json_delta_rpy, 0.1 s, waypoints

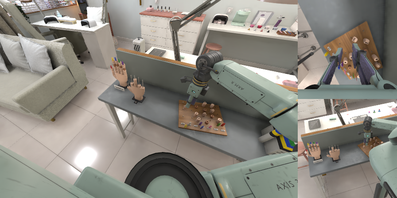R 655 -50 109, 0 1 -100, 94 -33 0, 27. Base. Camera 229 27 566, 62 23 -75, 35 -93 0

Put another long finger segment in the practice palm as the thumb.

{"arm": {"position": {"x": -1.7, "y": -45.4, "z": -23.2}, "rotation": {"roll": -0.3, "pitch": 0.0, "yaw": 2.1}}, "base": {"forward": -0.3, "left": 0.3, "turn_left": 0.0}}
